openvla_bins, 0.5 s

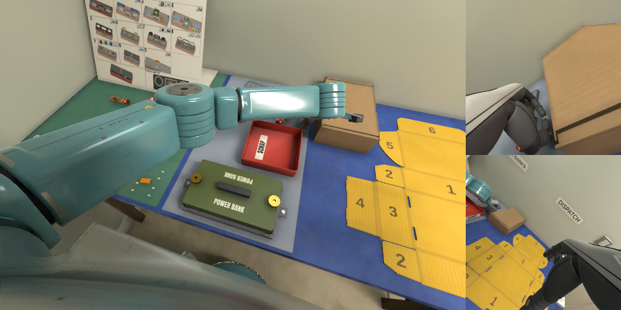R 500 84 133, 0 55 84, 31 -80 52, 96, tips 15 -12 123, 21 106 124, 4 106 125. L 219 -109 616, 4 47 88, -4 88 -47, 1, tips 18 -34 107, 18 -56 108, 6 -44 63. Base. Head 18 57. Camera 470, 0 -54 -84

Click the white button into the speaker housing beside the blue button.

128 128 128 128 128 128 255 128 128 128 128 128 128 128 128 128 128 125 124 128 128 128 0 128 128 128 128 128 128 128 128 128 128 128 128 128 128
